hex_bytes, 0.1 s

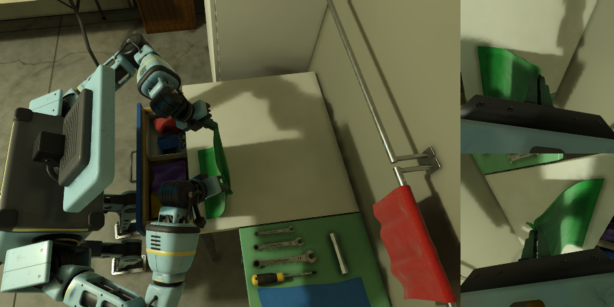R -30 902 331, 54 76 36, -78 62 -14, 4. L -66 897 551, 60 79 10, 78 -61 12, 3. Base. Camera 1212, -1 90 45, 100 1 0

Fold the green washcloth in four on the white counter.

8167CC8598408017EDF2980382E8587CF801801FEC800800800
